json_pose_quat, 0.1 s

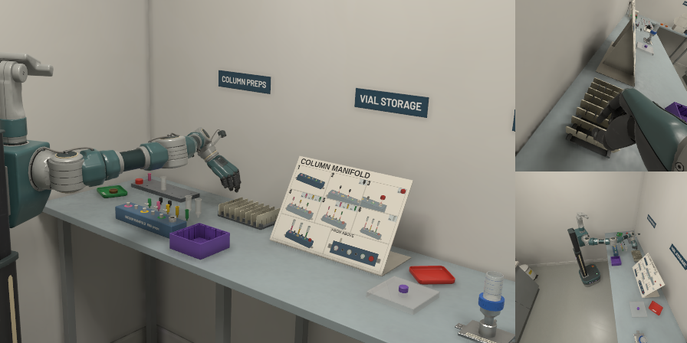R 692 -450 939, 31 -14 -94, -42 -91 0, 2, tips 15 35 124, 16 59 125, 6 44 74, -10 40 66, -22 39 59. Base. Camera -1468 -1171 1633, 93 27 -27, 29 -96 3
{"arm": {"position": [0.692, -0.450, 0.939], "rotation": [0.035, 0.962, -0.211, 0.169], "gripper": 0.002, "thumb": [0.015, 0.035, 0.124], "index": [0.016, 0.059, 0.125], "middle": [0.006, 0.044, 0.074], "ring": [-0.010, 0.040, 0.066], "little": [-0.022, 0.039, 0.059]}, "base": [0.000, 0.000, 0.000]}

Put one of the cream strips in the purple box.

{"arm": {"position": [0.692, -0.451, 0.938], "thumb": [0.016, 0.035, 0.124], "index": [0.015, 0.060, 0.125], "middle": [0.006, 0.044, 0.075], "ring": [-0.010, 0.040, 0.067], "little": [-0.021, 0.039, 0.059]}}
